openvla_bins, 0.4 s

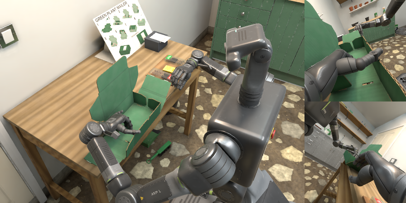R 142 -78 1356, -41 91 2, -38 -16 -91, 39, tips 15 20 125, 21 74 125, 4 74 125, -12 75 122, -28 77 109. L -108 129 1183, 44 49 75, -32 87 -38, 13, tips 107 -31 73, 21 -57 126, 4 -61 125, -12 -66 121, -39 -120 89. Base. Camera 1767, 0 -73 -69

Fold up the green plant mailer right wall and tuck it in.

86 121 141 128 128 128 106 128 128 128 128 128 128 128 128 128 128 128 128 128 128 128 128 128 128 128 128 128 41 128 128 128 128 128 128 128 128 128 128 128 128 128 128 128 128 128 128
